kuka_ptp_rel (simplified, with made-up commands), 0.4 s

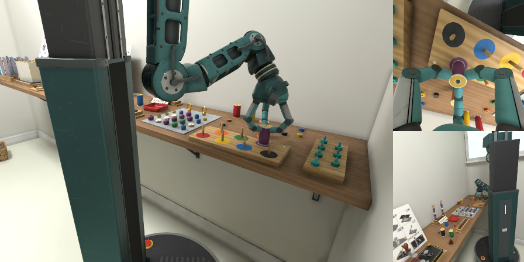R joints -30 -12 126 -37 -96 -117, 327 68 54, 3 4 -100, -74 67 0, 26, tips 0 -22 135, 18 10 136, -18 10 136. Torso joints 715. Base. Camera 119 -526 278, 1 93 -36, 100 0 3

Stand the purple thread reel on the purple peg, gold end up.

PTP_REL {A1 0.11, A2 -0.10, A3 0.15, A4 0.23, A5 0.28, A6 -0.46}
GRIP(24.8)
SET_thumb({thumb_x 0.0, thumb_y -6.2, thumb_z 2.0})
SET_index({index_x 10.0, index_y 5.0, index_z 5.9})
SET_middle({middle_x -10.2, middle_y 4.1, middle_z 4.4})
